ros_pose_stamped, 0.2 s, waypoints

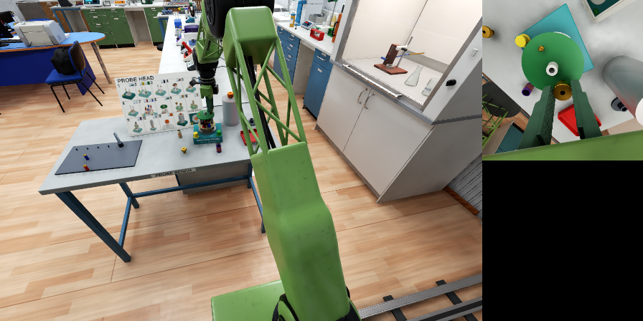R 942 120 160, 0 0 -100, 94 -34 0, 24. Base. Camera 20 176 679, 71 -16 -69, -22 -97 0
pose: {position: {x: 0.9417, y: 0.1202, z: 0.1596}, orientation: {x: -0.818, y: -0.575, z: -0.001, w: 0.002}}
gripper: {position: 0.0244}
base: {forward: 0.0000, left: 0.0000, turn_left: 0.000}

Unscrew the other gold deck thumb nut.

pose: {position: {x: 0.9416, y: 0.1193, z: 0.1595}, orientation: {x: -0.708, y: -0.706, z: -0.001, w: 0.002}}
gripper: {position: 0.0185}
